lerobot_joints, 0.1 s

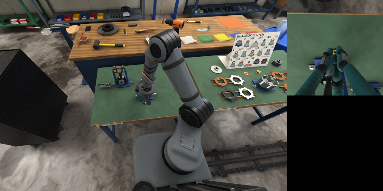R joints 30 -64 41 128 -1 10 -13, 447 92 90, 3 3 -100, -68 73 0, 12. Torso joints 837. Camera 10 160 858, 55 -7 -83, -12 -99 0
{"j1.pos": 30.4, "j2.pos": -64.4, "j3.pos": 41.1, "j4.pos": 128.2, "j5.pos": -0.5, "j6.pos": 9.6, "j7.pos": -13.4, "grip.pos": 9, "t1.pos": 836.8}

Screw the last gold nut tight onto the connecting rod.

{"j1.pos": 12.7, "j2.pos": -40.3, "j3.pos": 37.6, "j4.pos": 137.7, "j5.pos": 8.0, "j6.pos": 2.4, "j7.pos": -27.1, "grip.pos": 0, "t1.pos": 843.7}
